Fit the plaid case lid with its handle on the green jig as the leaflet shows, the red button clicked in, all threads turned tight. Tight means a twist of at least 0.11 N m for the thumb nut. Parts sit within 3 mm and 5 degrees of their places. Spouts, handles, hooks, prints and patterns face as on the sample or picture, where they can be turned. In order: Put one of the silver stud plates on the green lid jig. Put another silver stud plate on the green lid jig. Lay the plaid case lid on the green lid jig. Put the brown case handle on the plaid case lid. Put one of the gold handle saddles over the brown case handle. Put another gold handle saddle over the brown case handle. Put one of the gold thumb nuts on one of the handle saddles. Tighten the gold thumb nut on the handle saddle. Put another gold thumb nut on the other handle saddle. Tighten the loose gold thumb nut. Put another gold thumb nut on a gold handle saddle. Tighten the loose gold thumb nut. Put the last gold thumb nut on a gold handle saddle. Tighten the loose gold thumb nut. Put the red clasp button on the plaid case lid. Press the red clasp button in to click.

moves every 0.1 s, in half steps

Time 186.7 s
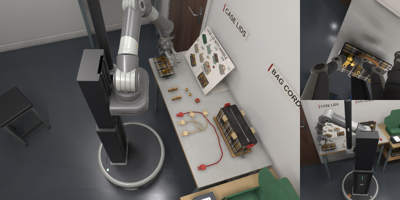C557 R527816563500600500564500423021t500477676i530625657m500521678r470624656e478676514

R500500500500450500500
R500500498500480502500
hold
hold
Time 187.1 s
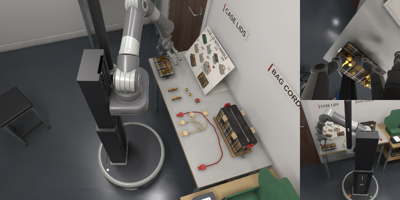C557 R527816563499600500580501439021t500477676i530625657m500521678r470624656e482675513

Rt500501500m500498500
Rt500504500m500495500
hold
Rt500504500m500495500
Rt500503499i500499501m500495498r500500501
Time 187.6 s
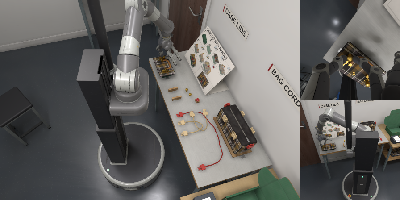C557 R527816563499600500579501439015t500479676i530625657m500518679r470625656e482675513

Rt500508497i500494505m500486494r500498502
Rt500513494i500493506m500478490r500493506
Rt500514494i500492506m500478490r500493506
R498498500t500515494i500492506m500477490r500492506
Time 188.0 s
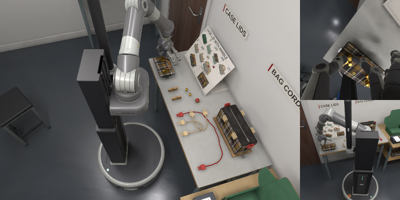C557 R527816563499600500579501439012t500481675i530617663m500516678r470619662e482675513

R498498500500524500500i500492506r500492506
R500498500500560500500t500514495i500492505r500492506
R500498500500580498500i500492505r500492505e458518513
R500498500500584498500i500492505r500492505
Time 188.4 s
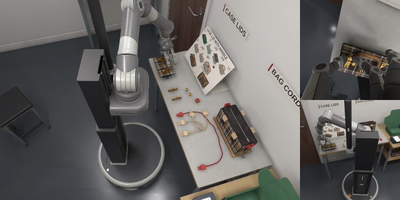C557 R527816562500600500543500410012t500481675i530607670m500516678r470609669e477677514

R498498500500582500500i500492505r500492505
R500500500500582500500i500492504r500492505
R500498500500582500500i500493504r500492504
R498498500500582500500i500494503
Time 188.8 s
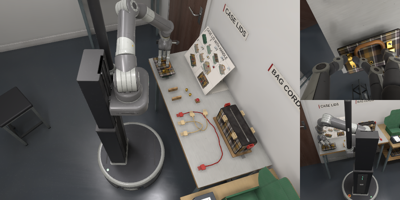C557 R527816562500600500481500402012t500481675i530598675m500516678r470599675e469681516

R500498502500558500500r500496502
Rr500497501
hold
R500498500500500500500
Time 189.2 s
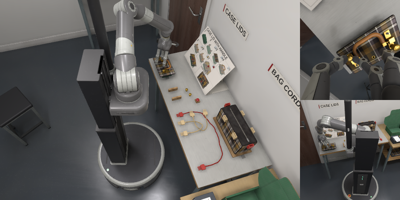C557 R527816562500600500463500407012t500481675i530595676m500517678r470595676e466684517

hold
Rt500512495m500479491
Rt500505498m500490496
Rt500499500m500501500
Rt500498500m500502500
Rt500497500m500502500
R500500500
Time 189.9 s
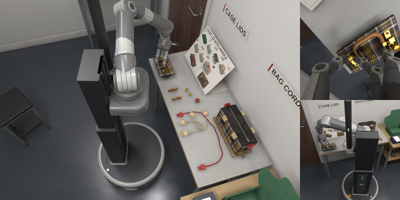C557 R527816563500600500463500407017t500479675i530595676m500519678r470595676e466684517

Rt500499500
hold
R500500500500498500500
R500500498500474500500
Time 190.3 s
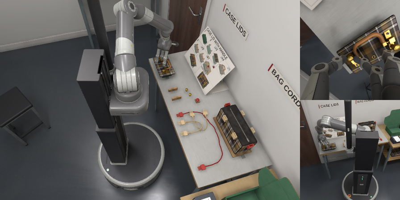C557 R527816563500600500466500406019t500478676i530595676m500520678r470595676e466684517

R500500498500440500500
R500500498500422500500
R500500500500416500500i500508496m500501500r500509496
R500498500500416500500t500499500i500517491r500519490e528482491
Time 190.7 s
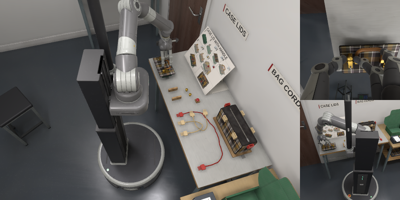C557 R527816563500600500526500403019t500478676i530599674m500520678r470600674e472679515

R500498500500418500500i500522486r500520488
R500500500500418500500i500519487r500516489
R500500500500418500500i500512490r500512491
R500498500500442500500i500507494r500508493
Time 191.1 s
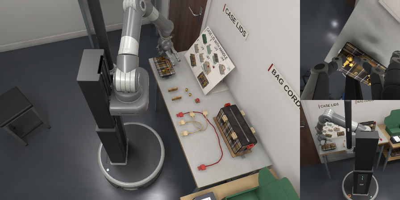C557 R527816563500600500577500436020t500477676i530621660m500521678r470622660e479676513

R500498498500478502500i500503497r500505496
Ri500503497r500502498
R500500500r500504496
Rt500501500i500505496m500498500r500503497
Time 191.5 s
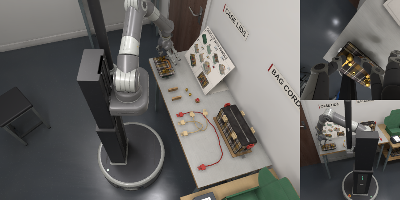C557 R527816563499600500579500439020t500477676i530619662m500521678r470622659e481675513

Rt500504500m500494500
hold
Rt500504500m500499499r500503497
Rt500501500m500496499
Rt500506497i500499500m500487495r500501499
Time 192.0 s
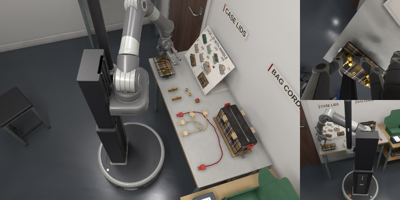C557 R527816563499600500579500439015t500480676i530623659m500518679r470621660e481675513

Rt500511495i500496504m500478491r500497502
Rt500514494i500493506m500475489r500494505
R498500500i500493506m500477489r500493505
Ri500492506r500495504
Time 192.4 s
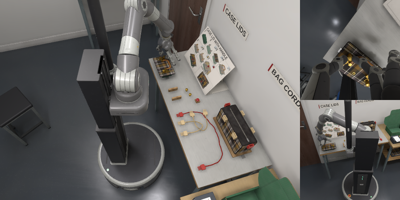C557 R527816562499600500579500439012t500481675i530614666m500516678r470611668e481675513

Ri500494504m500477490r500496503
R498500500500516500500i500495504r500499501
R498500500500538500500i500495503
R498500500500548500500i500495503r500499500
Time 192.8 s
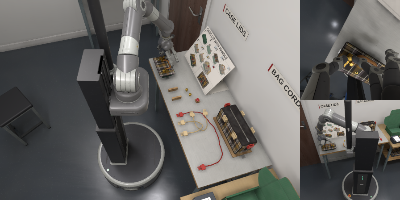C557 R527816562499600500570500429012t500481675i530608670m500516678r470608670e479676513

R498500500500550500500
R498500502500538500500i500496502r500498501
Ri500496502r500495503
Ri500496502r500494503
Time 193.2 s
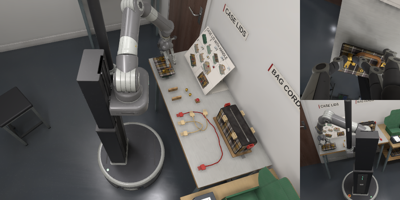C557 R527816562499600500549500413012t500481675i530602673m500516678r470604672e476677514

Ri500496502
Rr500496502
R498500500500516498500i500497501r500495502
R498500500500538500500
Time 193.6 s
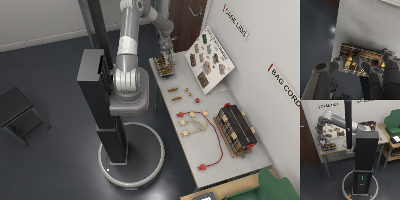C557 R527816562500600500542500409012t500481675i530598675m500516678r470598675e475678515

R498500502500534500500i500497501r500496502
hold
R500500502502504500500
hold
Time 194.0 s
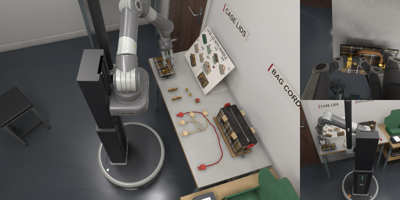C557 R527816562500600500531501405012t500481675i530596676m500516678r470595676e474678515

R498500502500500500500
hold
hold
R500500502500516500500
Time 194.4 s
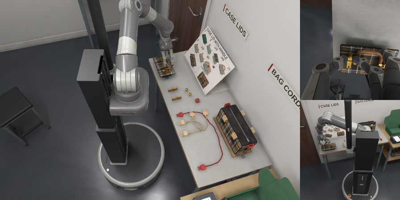C557 R527816562500600500530500405012t500481675i530596676m500516678r470595676e474678515

R500500502500538500500
R498500502500534500500
R498500502500516500500
hold
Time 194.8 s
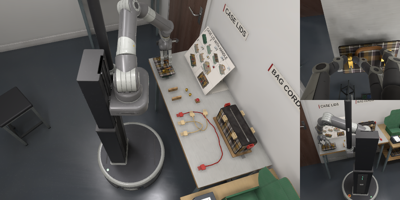C557 R527816562500600500512500401012t500481675i530596676m500516678r470595676e471680516

hold
R500500502500522500500
R500500502502540500500
R500500502502530500500
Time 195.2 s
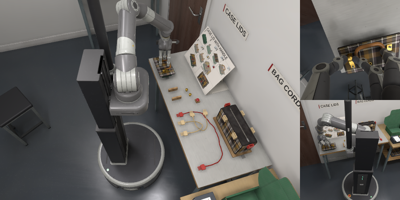C557 R527816562500600500494500400012t500481675i530596676m500516678r470595676e470681516

R498500502500512500500
hold
hold
R500500502500522500500
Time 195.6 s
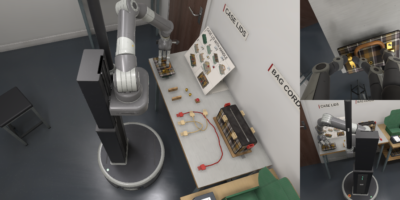C557 R527816562500600500489500401012t500481675i530596676m500516678r470595676e469681516

R500500502500542500500
R498500502500530500500
hold
hold
Rt500510496i500499500m500482492r500499500
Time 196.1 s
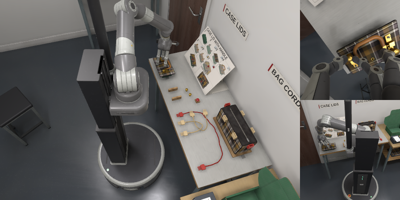C557 R527816562500600500472500404012t500481675i530595676m500516678r470595676e467683517

Rt500503499m500494498r500499500
Rt500499500i500501500m500501500r500501500
Rt500498500i500501500m500502500r500501500
Rt500497500m500502500
hold
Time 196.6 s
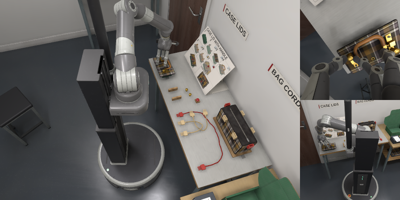C557 R526816563500600500472500404017t500480675i530596676m500520679r470596676e467683517

hold
Rt500501500
R502500498500494500500t500501500
R502500498500456500500
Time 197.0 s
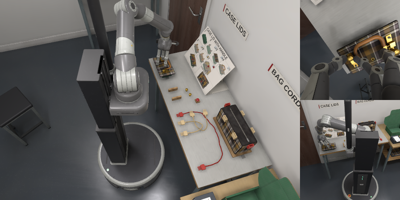C557 R526817563500600500479500402018t500479675i530596676m500520679r470596676e467683517

R500500498500416500500e528480491
R502498500500400500500i500503498m500501500r500503498
R500498500500398500500
R500498500500396500500
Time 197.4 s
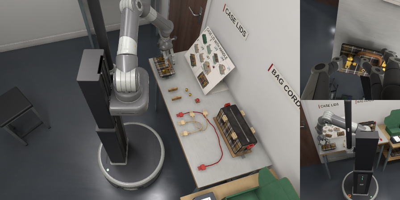C557 R527816563500600500544500410018t500479675i530598675m500521679r470597675e475678515

R500500498500404500500t500499500i500510495r500510495
R500498500500442502500i500515491r500514492
R500498500500482502500i500512493r500513492
R500500500500498500500i500511493r500511492
